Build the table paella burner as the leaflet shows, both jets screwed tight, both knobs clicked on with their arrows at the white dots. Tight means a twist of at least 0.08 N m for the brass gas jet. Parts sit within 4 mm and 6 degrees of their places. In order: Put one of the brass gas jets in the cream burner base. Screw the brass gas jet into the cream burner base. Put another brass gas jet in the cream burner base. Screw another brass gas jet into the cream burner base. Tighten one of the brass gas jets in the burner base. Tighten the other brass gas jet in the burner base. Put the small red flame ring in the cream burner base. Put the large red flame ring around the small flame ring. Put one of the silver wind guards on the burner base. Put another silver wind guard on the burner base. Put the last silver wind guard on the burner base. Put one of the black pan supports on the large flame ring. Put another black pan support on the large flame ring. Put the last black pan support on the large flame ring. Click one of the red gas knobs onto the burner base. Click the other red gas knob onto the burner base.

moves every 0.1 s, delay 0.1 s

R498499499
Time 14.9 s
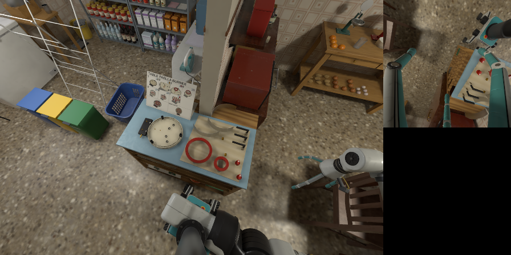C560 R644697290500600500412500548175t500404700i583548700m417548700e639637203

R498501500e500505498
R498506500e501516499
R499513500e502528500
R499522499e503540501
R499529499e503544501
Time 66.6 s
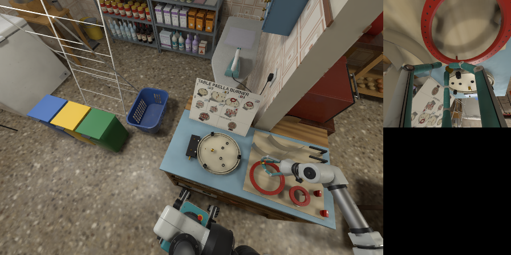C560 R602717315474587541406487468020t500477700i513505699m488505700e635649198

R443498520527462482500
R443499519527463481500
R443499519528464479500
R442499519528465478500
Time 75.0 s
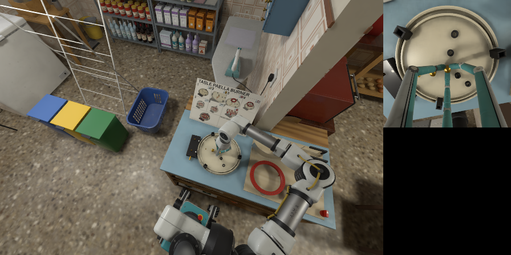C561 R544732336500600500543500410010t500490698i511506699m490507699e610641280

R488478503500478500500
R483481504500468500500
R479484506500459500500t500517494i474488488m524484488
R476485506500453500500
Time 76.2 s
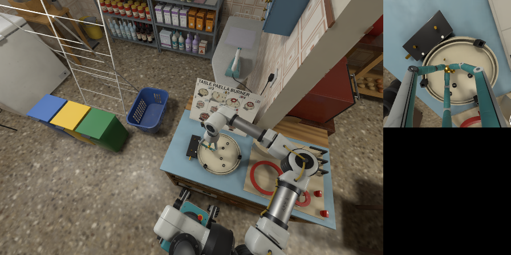C561 R526723342500600499599500516010t500489698i510506699m489506699e598640291

R492510501501486500500
hold
hold
hold
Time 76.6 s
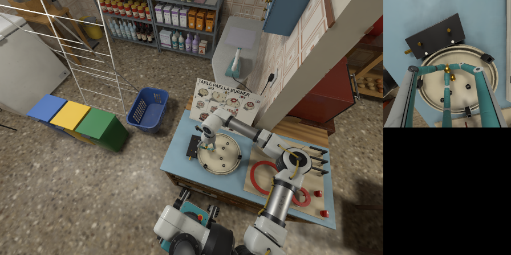C561 R523728342500600500593500536010t500489698i510506699m489506699e596643292

hold
hold
Rt500516494i475489488m526485487
hold
hold
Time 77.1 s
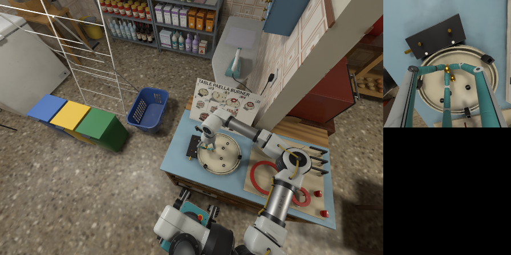C561 R523728342500600500593500537010t500489698i510506698m489506699e596643292

R499499500499500500500
R499500501
R498501501498500499500
R498503500
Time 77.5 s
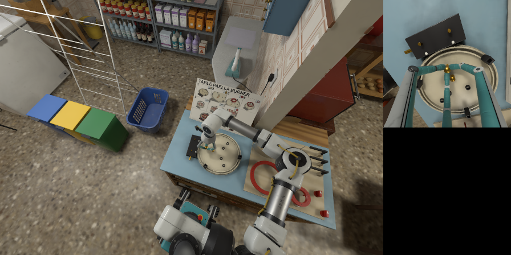C561 R523728343500600499593501537010t500489698i510506698m489506699e596643292

R498505500
R499506499
R499507499
R499507499
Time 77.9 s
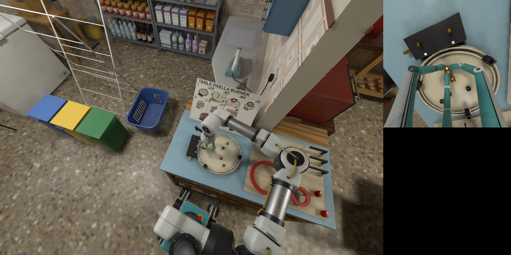C561 R523730343501600498593500537010t500489698i510506698m489506699e595644293

R498507499
R498506500
R499505500
R499504500
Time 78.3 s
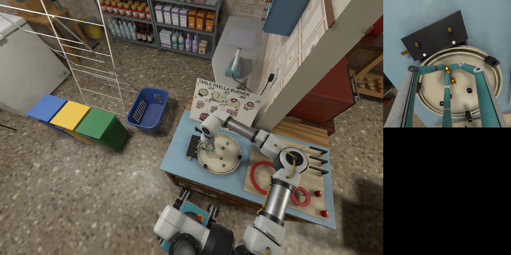C561 R523732342501600498593500537010t500489698i510506698m489506699e594645293

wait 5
Rt499516495i475489489m527486487
hold
hold
R499500499500522500500
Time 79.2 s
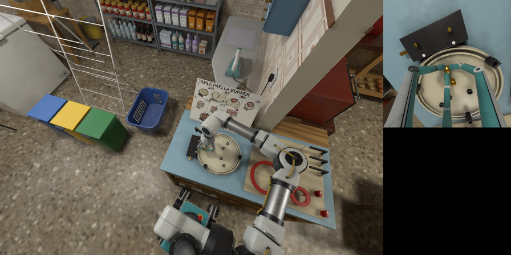C561 R523733343501600498593500537010t500489699i509506698m489506699e595646293

R499500499500545499500
R499500499500563499500
R499500499500570498500t499515494i476490489m526486487
R499500499500572498500e498495501
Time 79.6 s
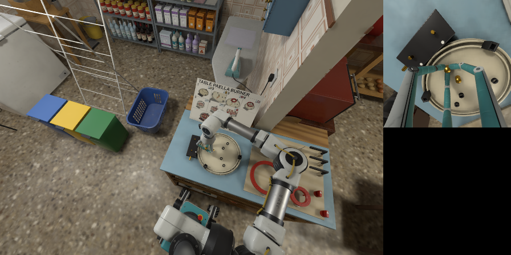C561 R523733343500600498600500491010t500489698i510506698m490507699e595646293

R499500499500572498500
R499500499500573498500t499515495i475491490m524485488
R499500499500573499500
R499500499501573499500
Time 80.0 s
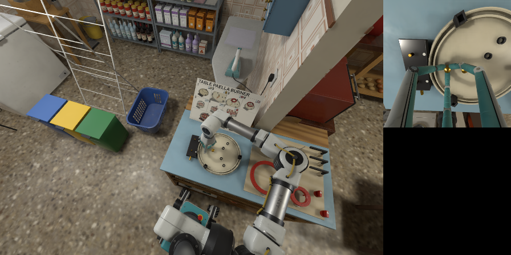C561 R523733343501600498563498422010t500489698i510506698m490506699e594644293

R498500499501573499500
R498500499500573498500e499494500
R498500499500573498500
R498500499500573499500
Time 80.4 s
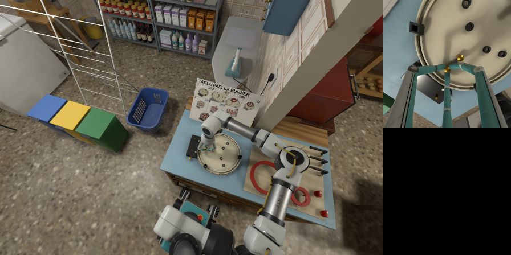C561 R523733343500600498488498401010t500489698i510506698m490506699e594643293

R498500499500573499500
R498500499500573499500
R498500499500573499500
R498500499500573499500t499515495i476492490e497493501
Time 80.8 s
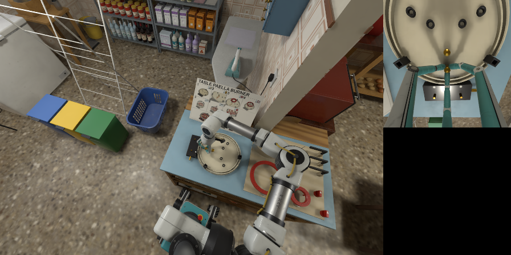C561 R523733343500600498420499440010t500489698i510506698m490506699e594641294

R498500500500573499500
R498500500500573499500
R498500500500570499500
R498500500500551499500
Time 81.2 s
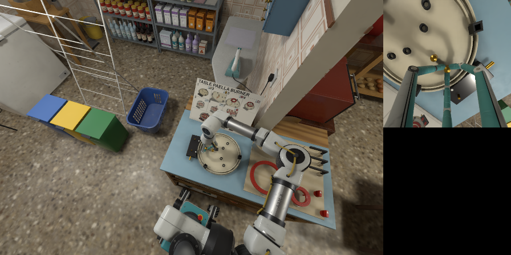C561 R523733343500600498401501516010t500489699i510506698m490506699e593638294

R498500500500530499500
hold
R498500500500504500500
hold
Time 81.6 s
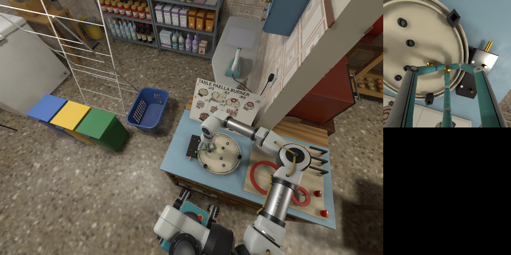C561 R523733343501600498413502549010t500489699i510506698m490506699e592637294

hold
R498500500500497500500t500507498i488496496m513492495
R498500500500494500500t500501500i500500501m500500501
R498500500500487501500t500499500i501501500m499501500
R498500500500477501500t500499500i501501500m499501500
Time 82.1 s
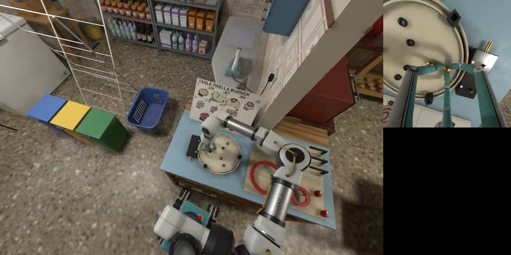C561 R523733343501600498411502546013t500487699i511506699m489506699e592637294

R498500500500459501500t500498499i502501499m499501499
R498499500500441501500i502501500m499501500
R499499500500429501500
R499499500500424501500m499501500
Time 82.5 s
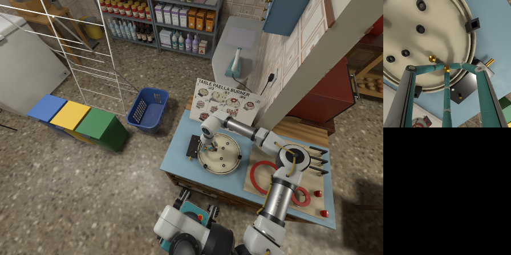C561 R523733343500600498400500502017t500485698i513507698m487507699e593638294

R499499500500422501500
R499499500500421501500e501505500
R499499499500420501500
R499499499500420501500t500499501i501501500m499500500
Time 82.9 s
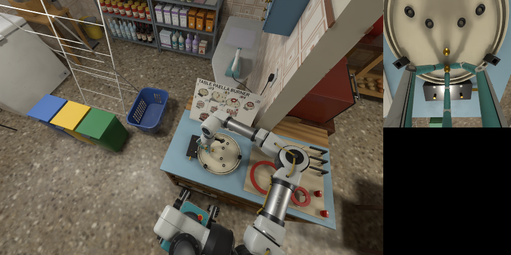C561 R523733343500600498433499426018t500485698i513508699m486508699e593641294

R499499499500420501500
R499499500500421502500t500498501
R499499500500421501500i501501500m499501500
R499499500500421501500
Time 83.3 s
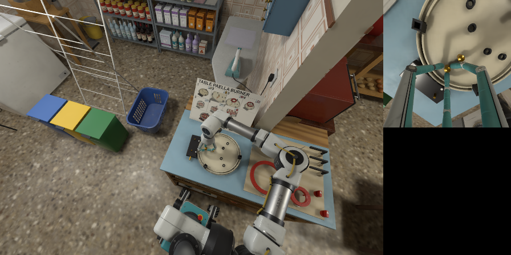C561 R523733343500600498515498401021t500483699i514508699m485508699e594643294

R498498499500420501500t500499500
R498498499500420501500
R499499499500420501500i501500500e502504499
R499499499500421501500
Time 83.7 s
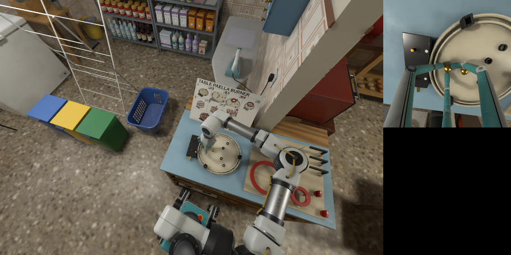C561 R523733343500600498585499448023t500482699i515509699m485509699e594645293

R499499500499421501500
R499499500499420501500
R499499500499420502500
R498499500500420502500
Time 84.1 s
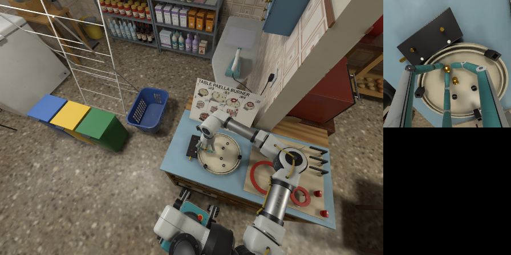C561 R523733343501600498595500532023t500482699i516509699m485509699e594646293

R499499499500421502500e502502499
R499499499500421501500
R499499499500421501500
R499499500500420501500
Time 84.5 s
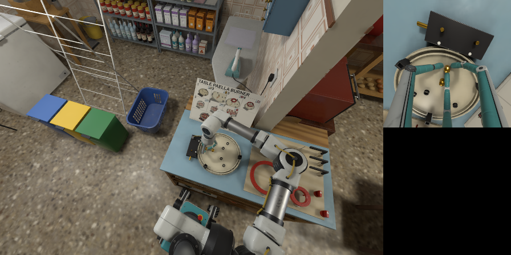C561 R523733342500600498536501593023t500482699i516509699m485509699e595647293

R499499500500420501500
R499499500500424501500
R499499500500445501500
R499499499500468500500
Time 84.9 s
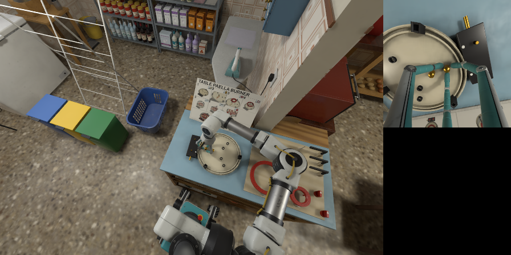C561 R523733343500600498453501589023t500482699i516509699m485509699e595648293

hold
hold
R498499500
hold
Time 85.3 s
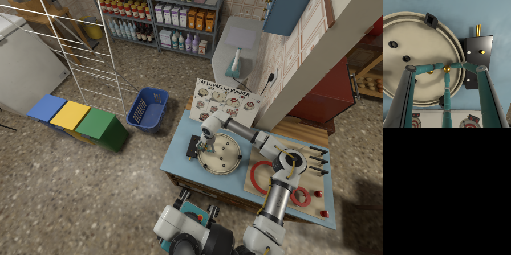C561 R523733342500600499438501578023t500482699i516509699m485509699e595648293

Rt500502500i499499500m501499500
R499498500t500505500i497498500m503498500
R499497500500504500500
R499497499500522500500t500504500i497498500m503498500
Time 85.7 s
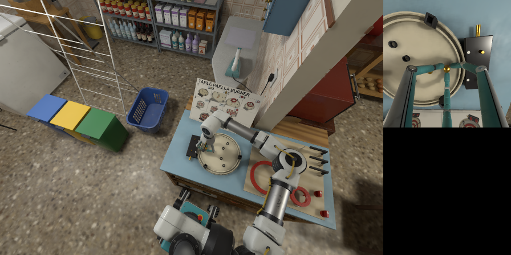C561 R523732343500600498438501578018t500485699i514508699m486508699e595648293

R499498499500543499500t500499500i497498501m503499501
R499498499500559499500t500506498i495497498m506497498e500496500
R499499500500567499500t500511496i488494495m512493495
R499499500500570499500t500516494i482491492m518489491
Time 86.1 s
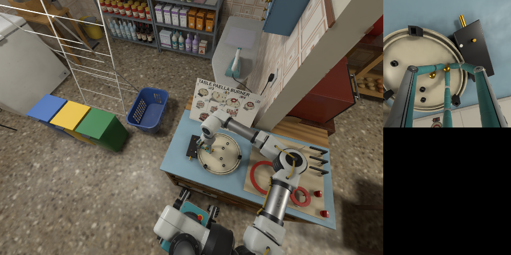C561 R523732342500600498478502598014t500487699i512506699m489508699e595647293

R499499500500571499500t500516494i480491492m519487491
R499499500500571499500t500518493i479490490m520485490
R499499500500571498500
R499499500500571498500i479490491
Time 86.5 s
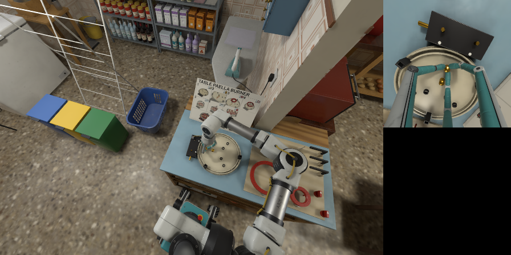C561 R523732342500600498553502585011t500488698i511505698m490508699e595647293

R499498499500571498500e499495500
R499498499501571498500
R499499499501572498500
R499499499501572499500
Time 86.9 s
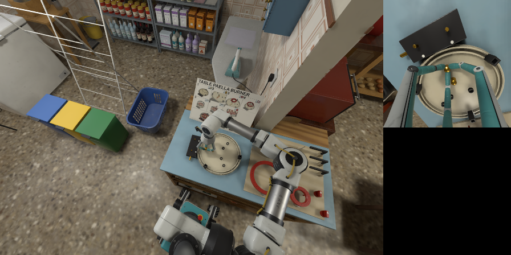C561 R523732343501600498597500523011t500488698i511505698m491508699e595646293

R499499499500571499500
R499499499500571499500i478491491m519484490e500495500
R499499499500571498500
R499499499500571498500
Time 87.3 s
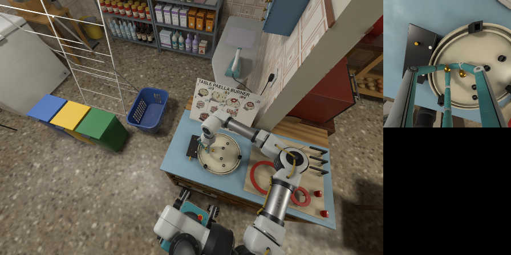C561 R523732343500600498585499447011t500489698i511505698m490508699e595644293

R498499499500571498500
R498498499500571499500
R498498499500572499500
R498499499500572499500
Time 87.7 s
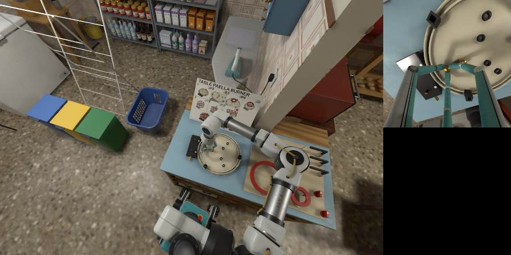C561 R523732342500600498523498403011t500489698i511505698m490508699e594642293

R498499499500572498500
R498499499500571498500e497493501
R498499499500571498500
R498498500500571499500
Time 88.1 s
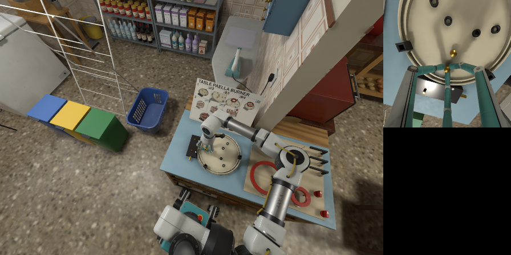C561 R523732342500600498447498415011t500488698i510505698m490507699e594641293

R498498500500571499500i478492491m519484490
R498498500500571499500
R498499500500571498500
R498499500500572498500
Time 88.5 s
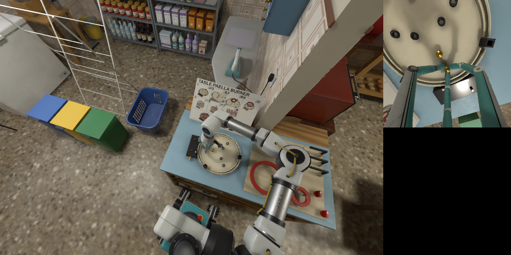C561 R523732342500600498403500477011t500488698i510506698m490507699e593639293

R498499500501568498500
R499498500501550499500
R499498500
R499498500500512500500
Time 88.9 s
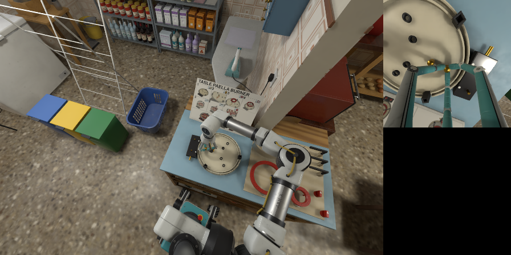C561 R523732342501600498410501543011t500488698i510506698m490507699e592637294

Rt500514495i483493493m516486492
Rt500511496i486495495m513488494
hold
Rt500509497i489497496m510491495
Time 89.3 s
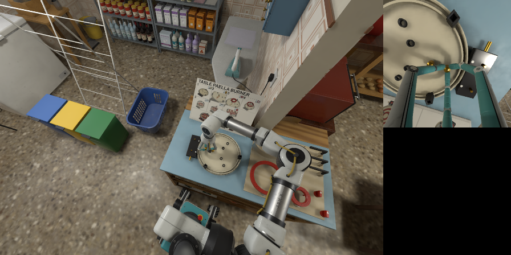C561 R523732342500600498412501548012t500488698i510506698m489507699e592636294

R499499500500498500500t500503499i496499499m504497499
R499499500500494500500t500499500i501500500m500501500e501498499
R499499500500487500500t500499500i501501500m499501500
R499499500500478500500t500499500i501501500m498501500
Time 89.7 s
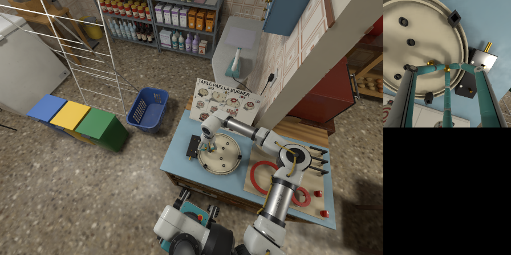C561 R523732343500600498411501545014t500487699i512506699m489508699e592636294

R498499500500460501500t500499500i501501500
R498499500500442501500t500499500
R499499499500430501500
R499499499500424501500
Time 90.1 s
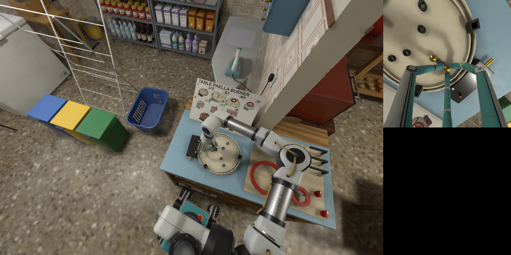C561 R523732343500600498400500501018t500485699i513508699m487509699e593637294

R499500499500422501500
R499500500500421501500t500499500i501500500m499500500
R499499500500420501500t500498500i502501500m498500500
R499499500500420501500e501506500
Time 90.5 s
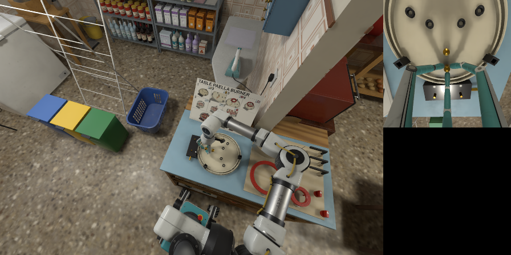C561 R523732342500600498433499425019t500484699i513508699m487509699e593640293

R498499499500421501500
R498499499500421501500t500499501
R499499499500421501500i501500501
R499499500500420501500
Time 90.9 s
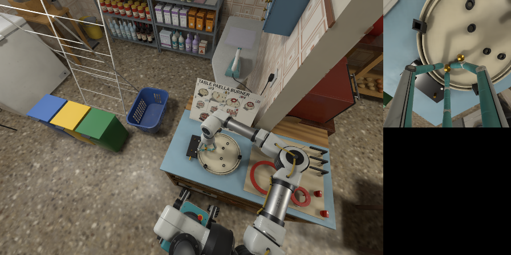C561 R523732343501600498514498401022t500482699i515509699m485509699e594642294

R499499500500420501500
R498499500499420502500
R499499499499421501500m499500500e502504499
R499500499500421501500
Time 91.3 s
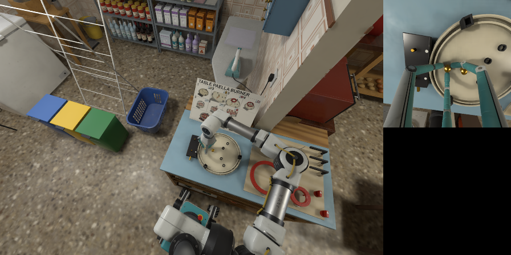C561 R523732343500600498585499448023t500482700i516509700m485509699e594644293

R499499499500421501500
R499499499500421502500
R499499500500421502500
R499499500500420502500
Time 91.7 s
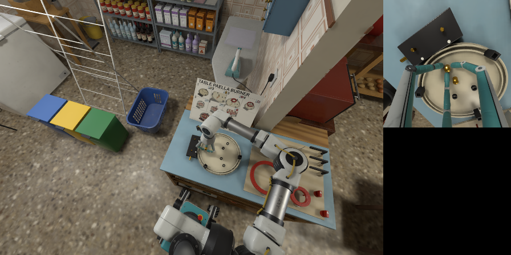C561 R523732342500600498595500532023t500482700i516509700m484509699e595645293

R499499500500420501500
R499499500500420501500e500502500
R499499500500421501500
R499499500500421501500
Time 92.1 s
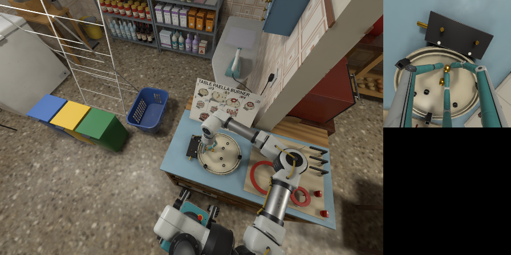C561 R523732343500600498536501593023t500482700i516509700m484509699e595647293

R498499499500421501500
R499499499500425501500
R499499499500445500500
R499499500500468500500
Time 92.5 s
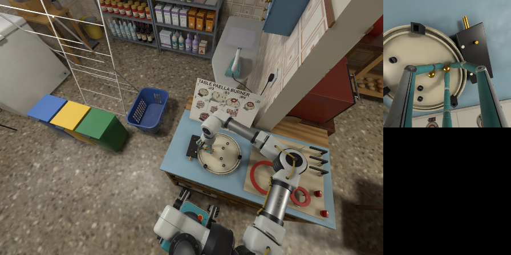C561 R523732343500600498454501589023t500482700i516509700m484509699e595648293

hold
hold
hold
hold
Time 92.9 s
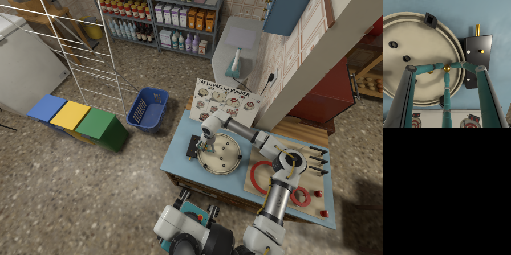C561 R523732343500600498438501579023t500482700i516509700m484509699e595648293

Rt500503500i497499500m502499500
Rt500506500i495498500m504498500
Ri495498500m504498500
Rt500501500i498499500m501500500
R499499499500504500500t500506498i493496497m506497498
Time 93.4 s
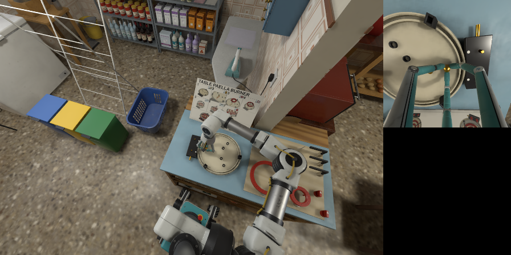C561 R523732343500600498438501579015t500486700i512507700m488507699e595648293

R499499500500522499500t500509496i489493495m511494496
R499500500500543499500t500507497i492495496m508496497
R499499500500559499500t500508497i490494496m509494496e500496500
R498499499500567499500t500511496i485493494m512492495
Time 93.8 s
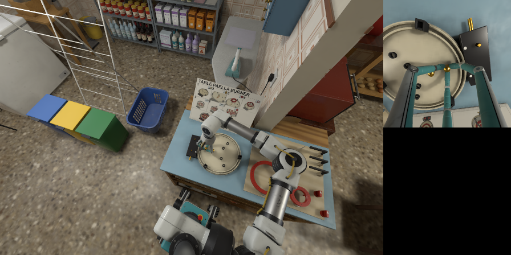C561 R523733343500600498462502592013t500487699i512506699m490507699e595648293

R498499499500569499500t500513496i482492493m514490494
R498499499500571499500t500515494i479490491m516489492
R498499500500571499500t500517494i478489490m519488491
R499498500500571498500t500517493i477488489m521487490
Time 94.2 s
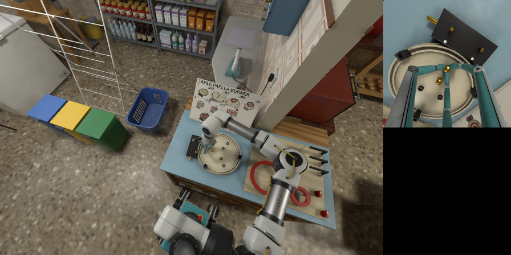C561 R523733342500600498536502593011t500488698i511506699m489506698e595647293

R499498500500571498500
R499498500500571498500
R499498500501571498500e501495499
R499498500501571498500
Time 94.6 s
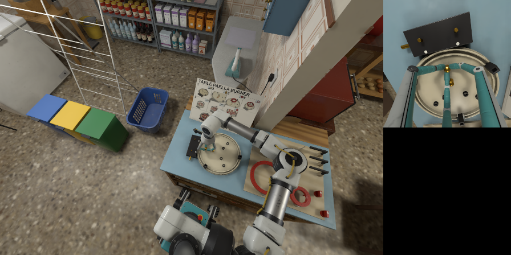C561 R523733342500600498591501541011t500489698i510506699m490506698e595646293

R499498500501572498500
R499498500501572499500
R499498500500571499500
R499498499500571499500e501495499
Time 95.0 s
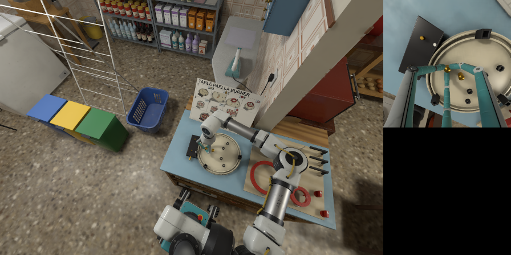C561 R523733343500600498593499464011t500489698i510506699m489506698e594645293

R499498499500571499500
R499498499500571498500
R499498499500571498500t500516494m522489490
R499498499500571498500
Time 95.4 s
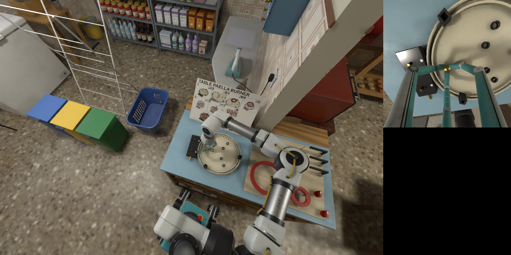C561 R523733342500600498541498409011t500489698i510506699m489505698e594644293

R499498499500572498500
R499498499500572498500e499493500
R499498499500571499500
R499498499500571499500
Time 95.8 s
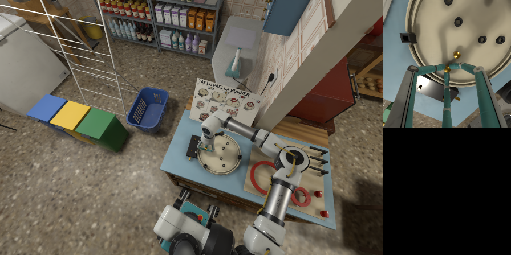C561 R523733342500600498464498407011t500489698i511506699m490506698e594642293

R498498499500571499500
R498498499500571498500
R498498499500571498500
R498498499500571498500
